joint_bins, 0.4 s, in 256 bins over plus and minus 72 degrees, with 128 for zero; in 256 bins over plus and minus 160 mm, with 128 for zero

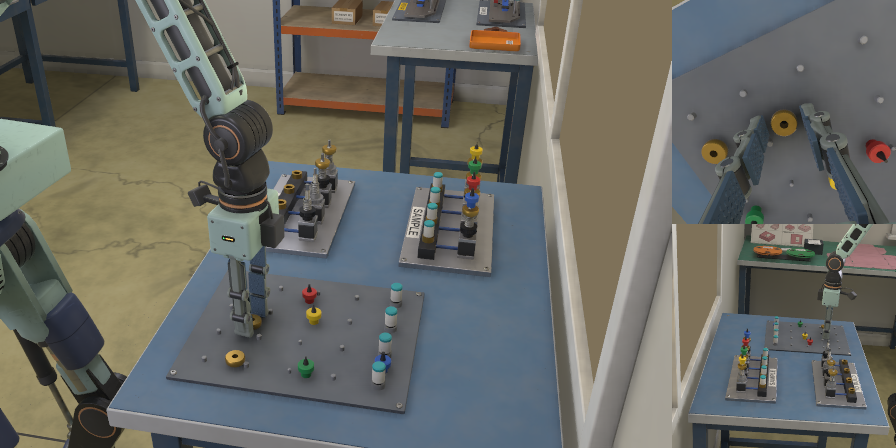R joints -9 40 -8 112 11 28 -5, 481 22 19, 0 0 -100, 3 100 0, 37. Torso joints 398. Base. Camera 863 -750 673, -27 82 -51, 95 31 0

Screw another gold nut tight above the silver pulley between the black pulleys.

128 128 128 128 128 128 128 36 128 128 128 128
